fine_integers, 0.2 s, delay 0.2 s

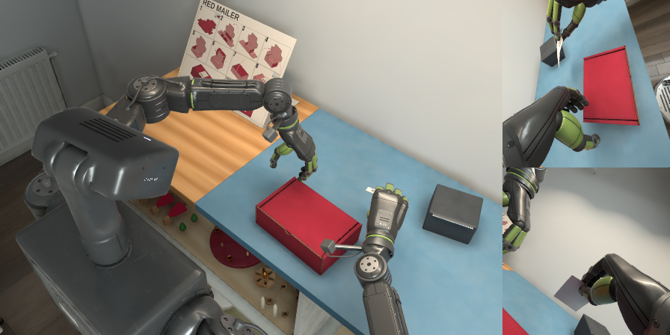R 610 -177 1041, 80 35 -49, 45 19 87, 0, tips 15 40 124, 20 52 125, 4 50 126, -12 46 121, -28 49 110. L 551 56 1007, -14 27 -95, -42 85 30, 61, tips 15 -9 124, 21 -85 125, 4 -85 126, -13 -85 121, -27 -87 109. Base. Camera -141 -454 1893, 51 47 -72, 68 -74 0
60964,-17687,104052,12751,19409,11377,0,1546,4044,12393,2046,5203,12523,406,5039,12574,-1196,4605,12107,-2801,4937,10960,55102,5619,100680,6932,-29547,-4526,6132,1511,-873,12402,2125,-8518,12483,385,-8492,12575,-1265,-8500,12129,-2741,-8718,10886,0,0,0

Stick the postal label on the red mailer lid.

54554,-9761,103250,14296,17808,10377,0,1629,5103,12063,2013,4639,12308,457,4667,12412,-1244,4663,12108,-2794,4935,10960,55086,5665,100683,6939,-29555,-4518,6114,1524,-922,12388,2165,-8464,12462,401,-8398,12523,-1262,-8519,12130,-2741,-8714,10888,1,3,1
